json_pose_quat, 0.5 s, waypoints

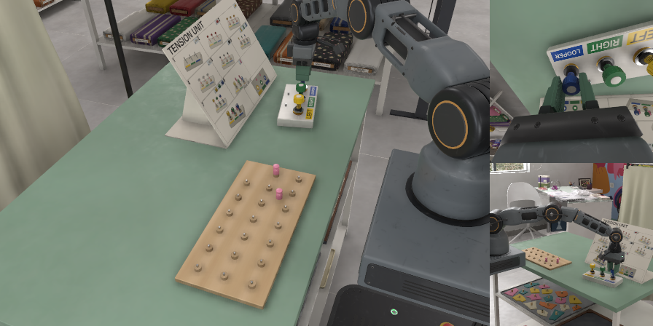R 483 -466 83, 0 0 -100, -16 99 0, 27. Base. Camera 153 664 701, 33 -70 -63, -92 -40 -4
{"arm": {"position": [0.483, -0.466, 0.083], "rotation": [0.000, 0.081, -0.997, 0.000], "gripper": 0.027}, "base": [0.000, 0.000, 0.000]}

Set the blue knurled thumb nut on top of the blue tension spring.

{"arm": {"position": [0.484, -0.467, 0.080], "rotation": [-0.003, -0.314, -0.949, -0.001], "gripper": 0.042}}
